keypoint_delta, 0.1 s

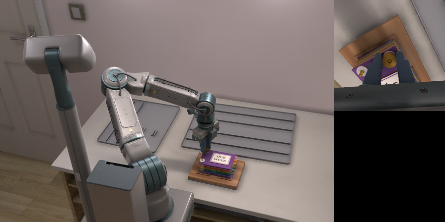R 81 1192 1347, -1 100 1, 71 1 70, 21. Base. Camera 1285, -4 59 80, 100 6 0

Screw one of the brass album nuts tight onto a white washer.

R500501501507499509492499490 B500500500
